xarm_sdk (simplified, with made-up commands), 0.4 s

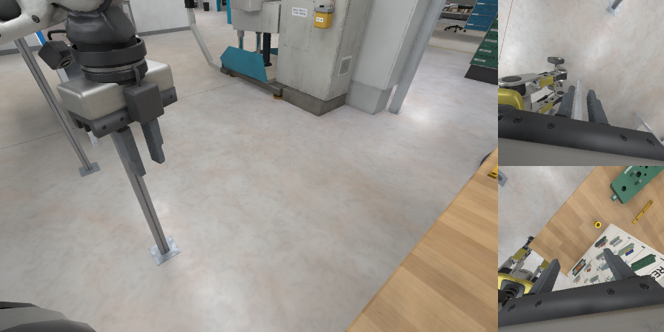R 517 -276 343, 1 0 -100, 60 -80 1, 82. L 282 298 216, 0 0 -100, 100 -7 0, 24. Base. Head 29 39. Camera 115 41 426, 68 38 -63, 48 -87 0
right.set_servo_cartesian([516.7, -276.4, 342.7, 179.6, -0.2, 36.9])
right.set_gripper_position(634)
left.set_servo_cartesian([282.2, 298.5, 215.8, -179.9, 0.0, 85.8])
left.set_gripper_position(184)
base.move(0.0, 0.0, 0.0)
head.move(29.0, 39.2)

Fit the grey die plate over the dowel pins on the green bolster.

right.set_servo_cartesian([516.6, -276.1, 342.8, 179.5, -0.1, 36.9])
left.set_servo_cartesian([281.8, 298.8, 215.9, -180.0, 0.0, 85.8])
base.move(0.0, 0.0, -11.0)
